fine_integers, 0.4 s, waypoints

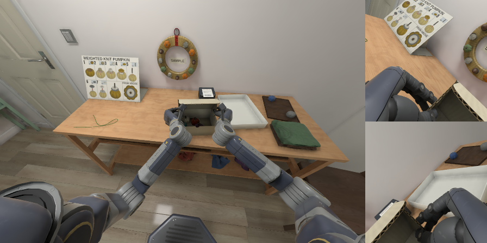R 649 -113 955, 80 45 -39, 50 -87 1, 1, tips 18 39 124, 26 57 127, 6 53 124, -10 43 56, -22 42 51. L 617 99 953, 87 -29 -40, -32 -95 0, 2, tips 18 -37 124, 26 -55 127, 7 -52 125, -10 -43 56, -22 -41 51. Base. Camera 111 9 1398, 69 9 -72, 12 -99 0
64852,-11347,95454,-23318,-6294,-15428,67,1799,3921,12377,2640,5672,12740,637,5304,12418,-999,4330,5552,-2199,4176,5070,61729,9922,95322,24614,-4002,16098,179,1766,-3673,12410,2621,-5480,12698,694,-5224,12513,-1000,-4307,5564,-2163,-4136,5072,0,0,0

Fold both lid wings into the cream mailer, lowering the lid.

63324,-11756,90937,-23239,-4405,-17102,0,1518,5418,11779,2045,3901,12047,563,4860,12196,-1012,4356,5543,-2128,4090,5117,60096,9829,90826,23046,-4859,16863,0,1684,-5280,11860,2040,-3958,12098,584,-4455,12118,-1033,-4252,5571,-2104,-4093,5158,17,-11,1
